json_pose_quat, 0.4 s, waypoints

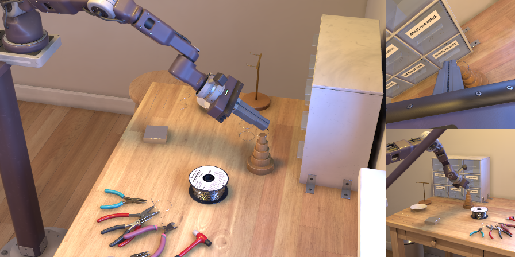R 809 -105 134, 84 4 -54, -16 -94 -30, 1. Camera 922 -1357 1006, -19 79 -58, 97 23 0
{"arm": {"position": [0.809, -0.105, 0.134], "rotation": [0.097, -0.866, 0.142, -0.469], "gripper": 0.001}}

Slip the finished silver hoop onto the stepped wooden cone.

{"arm": {"position": [0.810, -0.106, 0.128], "gripper": 0.000}}
